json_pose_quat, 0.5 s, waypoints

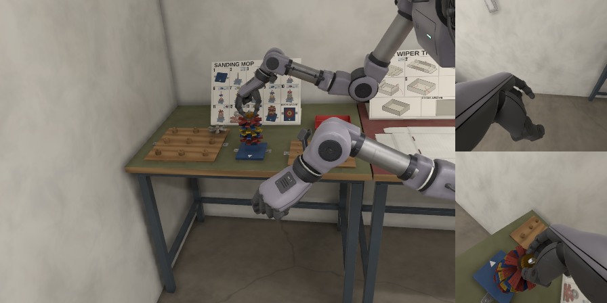R 580 -301 949, -1 0 -100, 98 17 -1, 25, tips 15 27 124, 22 67 125, 5 67 125, -12 41 57, -27 39 53. L 420 295 960, 14 -33 -93, -85 -52 6, 36, tips 15 -11 124, 24 -82 126, 5 -43 74, -11 -40 66, -27 -38 59. Base. Camera 321 984 1494, 24 -85 -47, -97 -22 -10
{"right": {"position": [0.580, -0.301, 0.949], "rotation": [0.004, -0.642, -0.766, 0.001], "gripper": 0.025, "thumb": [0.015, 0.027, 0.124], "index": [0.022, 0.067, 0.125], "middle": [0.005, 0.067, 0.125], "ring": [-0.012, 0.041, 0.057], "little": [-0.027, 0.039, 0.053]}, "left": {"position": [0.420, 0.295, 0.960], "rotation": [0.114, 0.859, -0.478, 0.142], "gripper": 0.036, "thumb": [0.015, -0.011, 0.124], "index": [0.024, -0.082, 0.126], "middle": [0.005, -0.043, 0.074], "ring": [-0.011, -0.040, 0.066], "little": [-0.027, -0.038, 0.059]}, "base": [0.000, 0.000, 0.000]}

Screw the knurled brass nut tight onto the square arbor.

{"right": {"position": [0.583, -0.302, 0.949], "rotation": [-0.001, -0.947, -0.321, 0.003], "gripper": 0.010, "thumb": [0.019, 0.057, 0.113], "index": [0.021, 0.051, 0.120], "middle": [0.005, 0.052, 0.119], "ring": [-0.012, 0.042, 0.056], "little": [-0.027, 0.039, 0.051]}, "left": {"position": [0.421, 0.295, 0.960], "rotation": [0.114, 0.859, -0.479, 0.143], "index": [0.023, -0.082, 0.126], "middle": [0.005, -0.044, 0.073]}}
